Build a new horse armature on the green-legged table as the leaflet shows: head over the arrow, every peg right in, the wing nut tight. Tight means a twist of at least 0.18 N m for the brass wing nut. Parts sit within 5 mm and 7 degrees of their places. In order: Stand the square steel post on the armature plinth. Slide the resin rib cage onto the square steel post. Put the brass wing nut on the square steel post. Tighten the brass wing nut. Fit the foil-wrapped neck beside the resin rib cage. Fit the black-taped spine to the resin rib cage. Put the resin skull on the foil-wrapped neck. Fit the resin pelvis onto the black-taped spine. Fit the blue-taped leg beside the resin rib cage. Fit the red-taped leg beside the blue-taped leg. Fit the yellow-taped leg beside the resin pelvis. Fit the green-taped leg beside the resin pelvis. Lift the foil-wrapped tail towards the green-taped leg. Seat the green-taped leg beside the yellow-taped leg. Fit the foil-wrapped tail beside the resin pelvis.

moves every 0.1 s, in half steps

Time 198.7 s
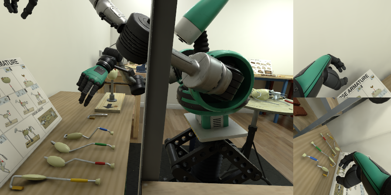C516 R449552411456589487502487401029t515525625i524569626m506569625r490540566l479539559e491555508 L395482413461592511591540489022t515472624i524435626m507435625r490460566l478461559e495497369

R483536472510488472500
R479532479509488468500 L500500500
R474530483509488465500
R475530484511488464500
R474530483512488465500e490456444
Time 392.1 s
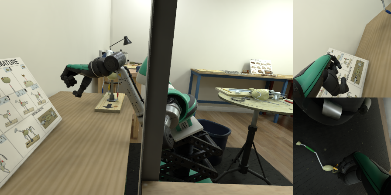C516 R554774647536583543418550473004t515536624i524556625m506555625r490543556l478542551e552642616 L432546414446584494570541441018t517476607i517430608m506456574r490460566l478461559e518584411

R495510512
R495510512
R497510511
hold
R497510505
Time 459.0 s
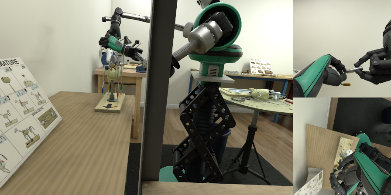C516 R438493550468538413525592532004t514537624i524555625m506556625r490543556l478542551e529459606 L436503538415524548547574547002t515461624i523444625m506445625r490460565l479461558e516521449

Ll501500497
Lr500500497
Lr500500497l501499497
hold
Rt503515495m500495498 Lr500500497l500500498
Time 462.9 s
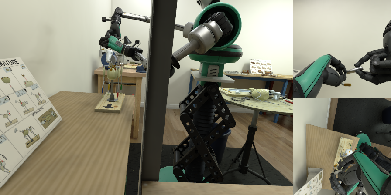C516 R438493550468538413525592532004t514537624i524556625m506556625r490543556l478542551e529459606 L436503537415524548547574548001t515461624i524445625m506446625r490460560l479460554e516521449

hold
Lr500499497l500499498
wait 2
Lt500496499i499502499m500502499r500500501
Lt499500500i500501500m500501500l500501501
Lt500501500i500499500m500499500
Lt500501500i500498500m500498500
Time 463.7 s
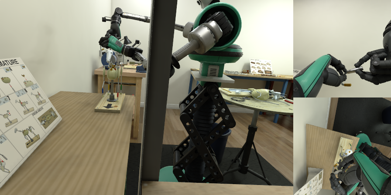C516 R438493550468538413525592532004t514537624i524556625m506556625r490543556l478542551e529459606 L436503537415524548547574548004t514463624i524445625m506445625r490459558l478460553e516521449

Lt500502500i500497500m500497500
Lt500503500i500497500m500497500
Li500497500
hold
Li500498500m500498500r500500502l501500502
Lt501501500r500501504l501501503
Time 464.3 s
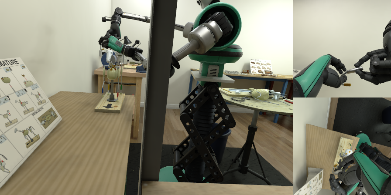C516 R438493550468538413525592532004t514537624i524556625m506556625r490543556l478542551e529459606 L436503537415524548547574547010t514466624i524440625m506441625r490459559l478460553e516521449

Ll501501505
Lr500501503
Lr500500502l500500503
L496504504r500500502
Lr500500502
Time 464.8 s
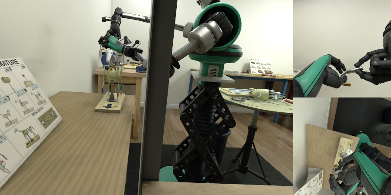C516 R438493550468538413525592532004t514537624i524556625m506556625r490543556l478542551e529459606 L436503537415524548547574548012t515466624i524440625m506440625r490460564l479461559e516521449

Ll500500501
Lr500499501
Lt500495500i500505500m500505500r500499501
hold
Li500505500
Lt500496500i500506500m500505500
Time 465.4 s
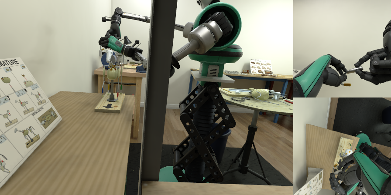C516 R438493550468538413525592532004t514537624i524556625m506556625r490543556l478542551e529459606 L436503537415524548547574548005t515463625i524443626m506444625r490460566l479461559e516521449

Lt500501500i500506500m501500500
Lt500497499i499502499m500501499
Lt500492497i499503498m500502498r500500499l500500499
Lt501486495i498504497m499505497r500500497l501500497
Lt501486495i499506497
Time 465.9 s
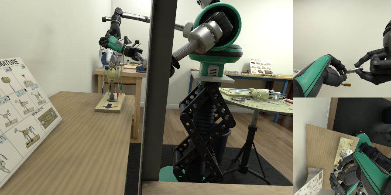C516 R438493550468538413525592532004t514537624i524556625m506556625r490543556l478542551e529459606 L436503537415524548547574548002t515462624i524445626m506445625r490460565l479461559e516521449

Lt501492497i499505498m500504498r500500497
Lr500500497l501500497
hold
Lr500500497
Lm499503499r499500497l500500498
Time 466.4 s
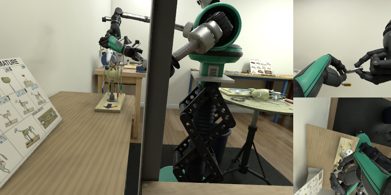C516 R438493550468538413525592532004t514537624i524555625m506556625r490543556l478542551e529459606 L436503537415524548547574548002t515461624i524445625m507445624r491460560l480461554e516521449

hold
Rt504515495m500494498
Lr500499498l500499499
hold
hold
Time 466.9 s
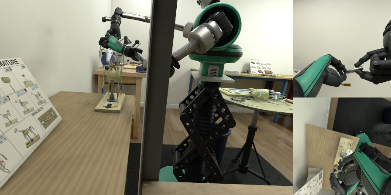C516 R438493550468538413525592532004t515536624i524556625m506555625r490543556l478542551e529459606 L436503537415524548547574548002t515461624i524445625m506445625r490459557l479460552e516521449

Lt500496499i499502499m500502499
Lt500501500i500501500m500501500r500501501l500501501
Li500499500m500499500
Lt500501500i500498500m500498500
Lt500502500i500497500m500497500
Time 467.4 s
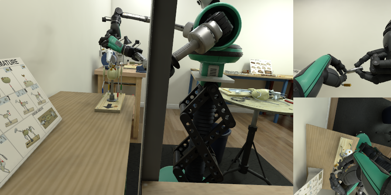C516 R438493550468538413525592532004t515536624i524556625m506555625r490543556l478542551e529459606 L436503537415524548547574548005t515463624i524444625m506444625r490460558l478461553e516521449

Lt500503500i500497500m500497500
Lt500504500i500495500m500496500
Lt500502500i500497500
Lt500502500i500497500m500497500r500500502l501500502
Ll501501502
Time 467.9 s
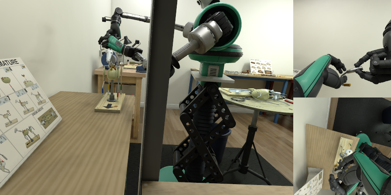C516 R438493550468538413525592532004t516536624i524556625m506555625r490543556l478542551e529459606 L436503537415524548547574547013t515467624i524439625m506439625r490460559l478461553e516521449

Rt501516495 Lt500502500r500499505l500499504
Lr500500504l500500503
Ll500500503
Lr500500502l500500502
Lr500500502
Ll500500502
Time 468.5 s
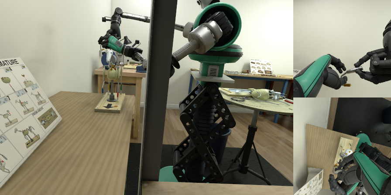C516 R438493550468538413525592532004t515536624i524556625m506555626r490543556l478542551e529459606 L436503537415524548547574548016t515468624i524438625m506438625r490460565l478461559e516521449

Lr500500502
hold
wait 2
L496504504501500501500
L496504504503502503500
L496506504504502504500
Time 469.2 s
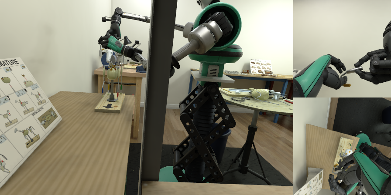C516 R438493550468538413525592532004t515536624i524556625m506555626r490543556l478542551e529459606 L436503538415522549547574548016t515468624i524438625m506438625r490460566l478461560e516521449

L496506504504502504500
L494506505505502503500
L494504505504502502500
hold
hold
Lt500499500i500503500m500502500
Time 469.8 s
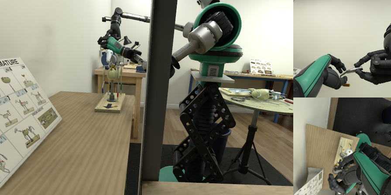C516 R438493550468538413525592532004t515536624i524556625m506555626r490543556l478542551e529459606 L435504538415518550546574550016t515468624i524438625m506438625r490460566l478461560e516521450

Lt500496500i500505500m500504500
Li500505500
Li500505500m500504501
Lt500497501i500506500m500504501
Lt500497501i500506500m500505500
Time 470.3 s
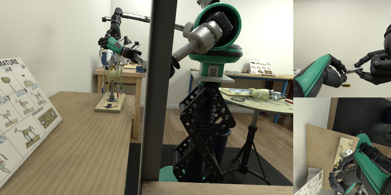C516 R438493550468539413525592532004t515537624i524556625m506555626r490543556l478542551e529459606 L435504538415518550546574550006t515465625i524444626m506444626r490460566l478461560e516521450

Lt500496500i500500499m500506499
Lt500496498i499503498m500502498r500500499
Lt501492497i498505498m500503498r500500498l501499498
Lt501491497r500500497
Li499506498m500504498r500500497l501499497
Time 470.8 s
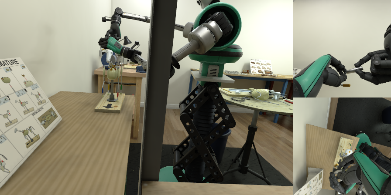C516 R438493550468538413525592532004t515536624i524556625m506555625r490543556l478542551e529459606 L435504538415518550546574550002t515463624i523446626m506446625r490460564l479460558e516521450

Li499505498r500500497l501500497
Lm500505498r500500497
Lr500500497l500500498
hold
Lt500492497r500500497l500500498
